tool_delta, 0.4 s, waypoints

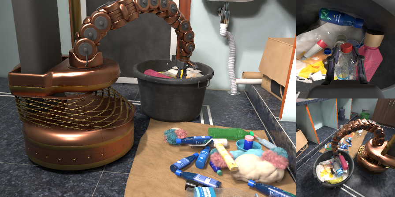R 213 547 1738, -9 99 9, -72 0 -70, 38. Camera 808, 1 36 93, 100 -2 0

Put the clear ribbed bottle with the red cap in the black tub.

R500501472500501499500
